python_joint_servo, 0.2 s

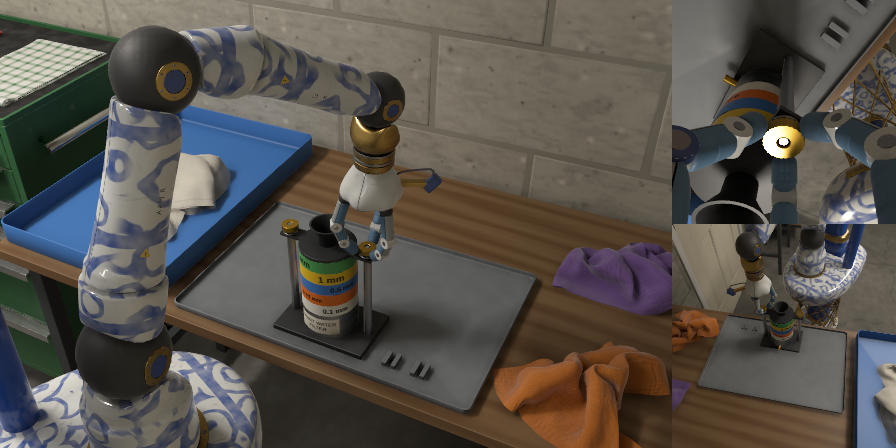R joints -24 15 -24 105 11 63 149, 470 37 199, -2 6 -100, -90 -43 0, 25, tips 0 -21 147, 18 10 146, -18 11 147. Torso joints 499. Base. Camera -129 -690 912, 49 65 -58, 79 -61 -3
arm.servo_j([-0.411, 0.265, -0.422, 1.837, 0.191, 1.094, 2.604])
arm.gripper.move(0.025)
arm.move_thumb(0.000, -0.021, 0.147)
arm.move_index(0.018, 0.010, 0.146)
arm.move_middle(-0.018, 0.011, 0.147)
torso.move(0.499)
base.move(0.000, 0.000, 0.000)

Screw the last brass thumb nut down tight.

arm.servo_j([-0.383, 0.262, -0.391, 1.832, 0.183, 1.101, 2.410])
arm.gripper.move(0.029)
arm.move_thumb(0.000, -0.023, 0.147)
arm.move_index(0.020, 0.011, 0.146)
arm.move_middle(-0.020, 0.012, 0.147)
